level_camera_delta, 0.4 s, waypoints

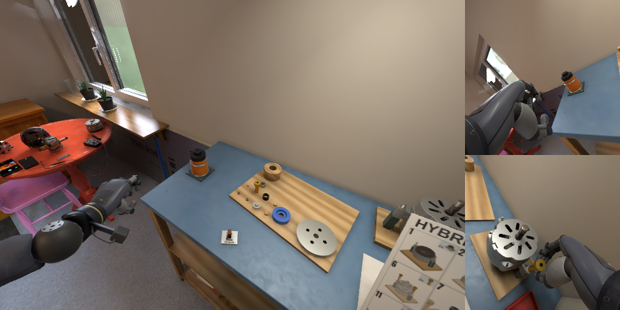R 698 427 272, -4 100 -2, 8 2 100, 19, tips 14 28 124, 23 63 126, 5 62 125, -10 43 56, -22 42 51. L -292 441 374, 6 82 57, -9 57 -82, 16, tips 17 -25 106, 17 -68 108, 6 -44 74, -10 -40 66, -22 -39 60. Base. Camera 618, 0 60 80, 100 0 0

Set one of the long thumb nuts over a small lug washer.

R499504500500503500485t503522493i498486495m500492496r500500500l500500500 L500500500500500500501t500500501m500500499r500500500l500500500 B500500500
